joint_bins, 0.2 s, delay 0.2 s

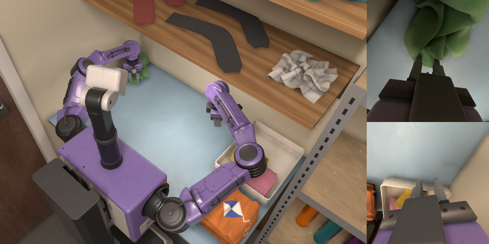R joints 112 23 74 85 -51 -96 -31, 570 -68 146, 20 -3 -98, 85 50 16, 30. L joints 106 46 43 49 -32 -86 59, 602 503 19, 0 0 -100, 65 -76 0, 30. Torso joints 641. Base. Camera -241 -493 1189, 51 39 -76, 64 -77 4

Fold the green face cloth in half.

128 128 128 127 128 128 128 82 126 127 128 126 129 129 127 81 128 128 128 128
